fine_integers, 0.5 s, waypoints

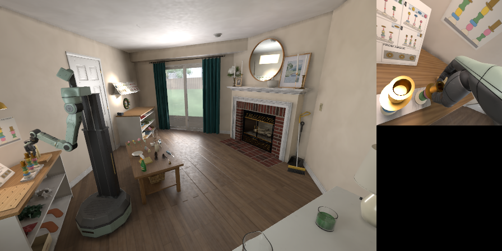R 147 -569 171, -1 -1 -100, -8 -100 1, 18, tips 18 30 148, 21 80 150, 8 53 84, -14 50 75. Base. Camera 1353 1292 853, -94 -16 -29, -15 99 -4
14721,-56948,17086,31314,-1280,-229,1750,1842,3020,14823,2101,8020,14955,839,5340,8426,-1393,5024,7472,0,0,0

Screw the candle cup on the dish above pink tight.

14695,-56963,17109,31323,-1296,-238,390,-27,4030,14834,4003,7088,14926,837,5336,8389,-1392,5022,7439,4,8,-8
